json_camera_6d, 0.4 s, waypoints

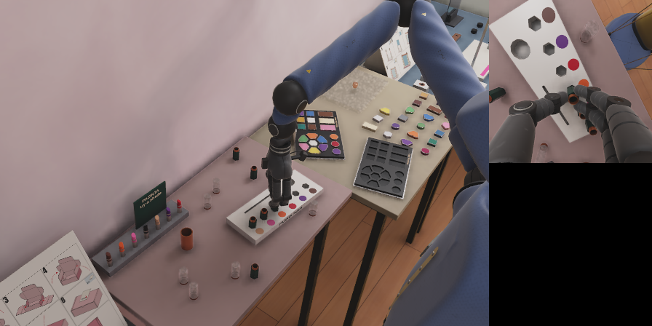R 93 102 1612, -3 78 63, 25 62 -75, 9, tips 0 -15 176, 15 15 178, -15 17 178. Camera 1211, 4 -75 -66
{"arm": {"position": [0.093, 0.102, 1.612], "rotation": [0.968, -0.131, 0.212, 0.247, 0.617, -0.747], "gripper": 0.009, "thumb": [0.000, -0.015, 0.176], "index": [0.015, 0.015, 0.178], "middle": [-0.015, 0.017, 0.178]}}

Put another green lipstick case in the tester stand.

{"arm": {"position": [0.093, 0.109, 1.619], "rotation": [0.968, -0.132, 0.213, 0.248, 0.617, -0.747], "gripper": 0.000, "thumb": [0.000, -0.007, 0.173], "index": [0.015, 0.009, 0.175], "middle": [-0.015, 0.009, 0.175]}}
